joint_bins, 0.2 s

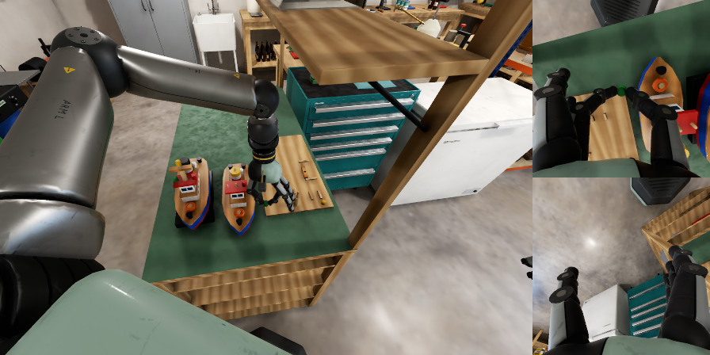R joints 1 130 10 126 -70 38 46, 379 -396 1179, 0 1 -100, 0 100 1, 126, tips 0 -75 145, 23 74 147, 0 74 147, -23 74 147. L joints 110 36 -117 105 -69 23 82, 476 168 1000, -19 -11 -98, -25 97 -6, 10, tips 0 15 145, 23 -78 145, 0 -13 146, -23 -78 145. Torso joints 787. Base. Head 22 47. Camera 128 29 1512, 63 25 -74, 37 -93 0

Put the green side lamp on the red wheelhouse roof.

128 128 128 128 128 128 128 255 128 128 128 128 128 128 128 128 128 128 128 128 139 138 119 130 122 133 90 0 128 128 128 128 128 128 128 128 128 128 128 128 128 128 128 128 128 128
